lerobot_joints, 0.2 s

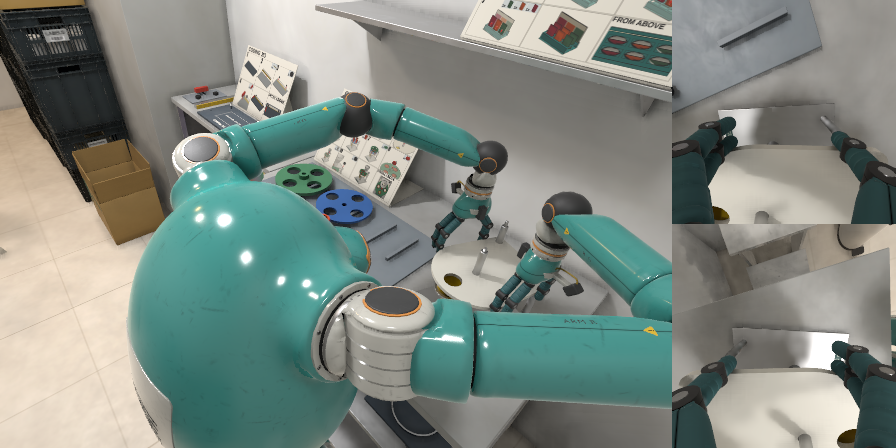R joints 85 73 -75 108 -84 85 66, 434 -262 155, 0 -2 -100, -98 22 0, 104, tips 0 -61 145, 12 60 147, -12 60 146. L joints 109 17 -93 60 -71 79 36, 503 -65 154, 0 1 -100, 90 -43 -1, 104, tips 0 61 145, 12 -60 147, -12 -60 147. Torso joints 487. Base. Camera -203 -383 748, 53 58 -62, 76 -65 4
{"right_j1.pos": 85.5, "right_j2.pos": 72.9, "right_j3.pos": -74.9, "right_j4.pos": 108.3, "right_j5.pos": -84.2, "right_j6.pos": 84.7, "right_j7.pos": 66.2, "right_grip.pos": 82, "right_thumb_x.pos": 0.0, "right_thumb_y.pos": -61.3, "right_thumb_z.pos": 144.9, "right_index_x.pos": 11.5, "right_index_y.pos": 59.8, "right_index_z.pos": 147.1, "right_middle_x.pos": -11.5, "right_middle_y.pos": 59.9, "right_middle_z.pos": 146.4, "left_j1.pos": 108.6, "left_j2.pos": 17.2, "left_j3.pos": -92.6, "left_j4.pos": 59.9, "left_j5.pos": -70.5, "left_j6.pos": 79.4, "left_j7.pos": 36.4, "left_grip.pos": 83, "left_thumb_x.pos": 0.0, "left_thumb_y.pos": 61.4, "left_thumb_z.pos": 145.4, "left_index_x.pos": 11.5, "left_index_y.pos": -60.0, "left_index_z.pos": 146.8, "left_middle_x.pos": -11.5, "left_middle_y.pos": -59.8, "left_middle_z.pos": 146.7, "t1.pos": 487.2, "forward.pos": 0.0, "left.pos": 0.0, "turn_left.pos": 0.0}

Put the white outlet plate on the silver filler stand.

{"right_j1.pos": 85.7, "right_j2.pos": 72.6, "right_j3.pos": -74.6, "right_j4.pos": 108.4, "right_j5.pos": -84.0, "right_j6.pos": 84.3, "right_j7.pos": 66.4, "right_grip.pos": 83, "right_thumb_x.pos": 0.0, "right_thumb_y.pos": -62.6, "right_thumb_z.pos": 145.4, "right_index_x.pos": 11.5, "right_index_y.pos": 60.1, "right_index_z.pos": 147.0, "right_middle_x.pos": -11.5, "right_middle_y.pos": 58.2, "right_middle_z.pos": 147.1, "left_j1.pos": 109.1, "left_j2.pos": 16.8, "left_j3.pos": -93.0, "left_j4.pos": 60.1, "left_j5.pos": -69.6, "left_j6.pos": 78.7, "left_j7.pos": 36.4, "left_grip.pos": 81, "left_thumb_x.pos": 0.0, "left_thumb_y.pos": 61.6, "left_thumb_z.pos": 145.6, "left_index_x.pos": 11.5, "left_index_y.pos": -59.8, "left_index_z.pos": 146.8, "left_middle_x.pos": -11.5, "left_middle_y.pos": -57.1, "left_middle_z.pos": 146.8, "t1.pos": 487.0, "forward.pos": -0.1, "left.pos": 0.1, "turn_left.pos": 0.0}
